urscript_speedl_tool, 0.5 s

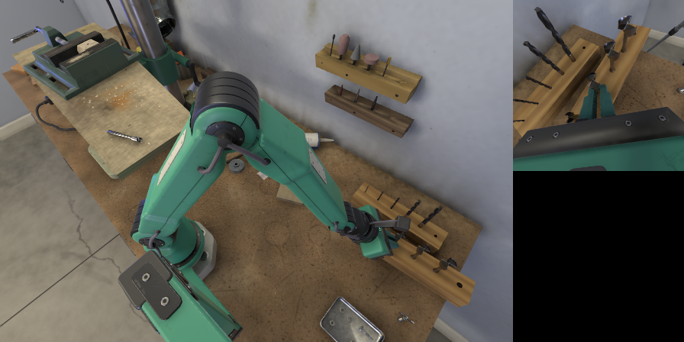R 297 635 233, 72 70 0, 1 0 -100, 8. Camera 697, -5 80 59, 100 6 0

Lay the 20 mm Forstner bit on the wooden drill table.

speedl(in_tool([0.081, 0.000, -0.079, 0.00, 0.00, 0.00]), a=5)
rq_move(255)
